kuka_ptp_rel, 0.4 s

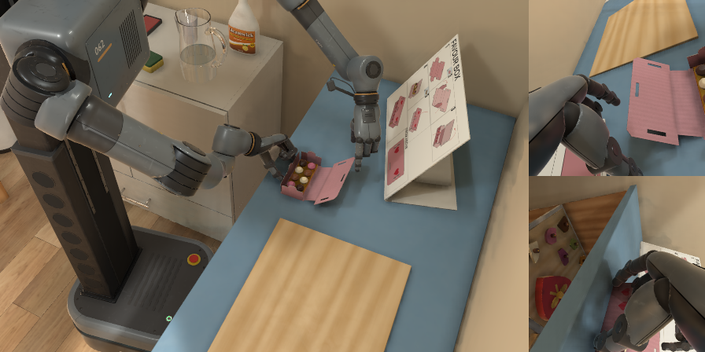R joints 61 6 -117 74 -16 -50 68, 459 179 19, 66 -12 -74, 26 96 7, 47, tips 17 3 124, 27 89 125, 6 44 75, -13 40 67. L joints 73 47 -124 54 5 40 73, 641 214 91, 0 -1 -100, -35 94 -1, 61, tips 17 7 123, 28 -99 125, 6 -44 75, -13 -40 66. Torso joints 736. Base. Camera 658 -809 1136, -17 63 -76, 96 26 0

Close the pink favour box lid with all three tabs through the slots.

R: PTP_REL {A1 0.02, A2 0.11, A3 0.01, A4 0.15, A5 -0.08, A6 -0.06, A7 0.02}
R: GRIP(46.5)
R: SET_index({index_x 0.2, index_y -1.0, index_z -1.0})
L: PTP_REL {A1 -0.72, A2 3.37, A3 1.19, A4 6.18, A5 -1.21, A6 -3.65, A7 -1.53}
L: GRIP(60.9)
